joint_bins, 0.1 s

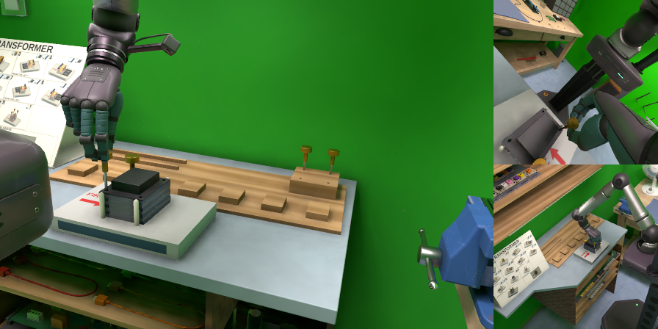R joints 9 49 31 95 -20 83 -166, 408 65 143, -5 0 -100, -96 -29 5, 17, tips 15 32 124, 23 64 125, 6 63 125, -10 43 56, -22 42 51. Torso joints 829. Base. Camera -103 -341 361, 89 29 -34, 33 -94 6

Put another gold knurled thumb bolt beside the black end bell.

128 129 128 128 128 127 128 5 128 128 128 128 128 128 128 128 128 128 128 128 128 128 128 128 128 128 128
